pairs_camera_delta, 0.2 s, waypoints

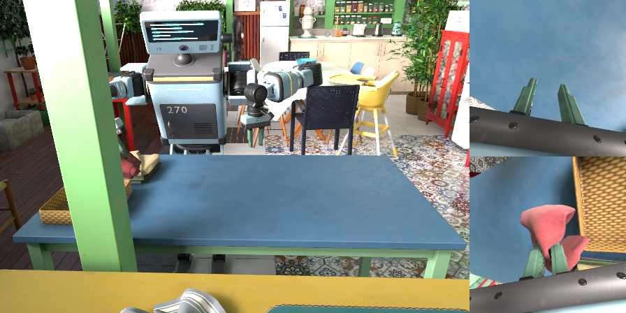R -390 -3 1235, 43 85 32, -90 38 20, 11. L 86 -54 1458, 2 92 38, -92 17 -36, 35. Base. Camera 663, -2 -92 -38

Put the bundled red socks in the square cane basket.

R: position x=-32 y=+4 z=-9 rotation rx=-0.1 ry=+0.0 rz=+0.2 grip=-4 | L: position x=+0 y=+0 z=+0 | base forward=+0 left=+0 turn_left=+0.0
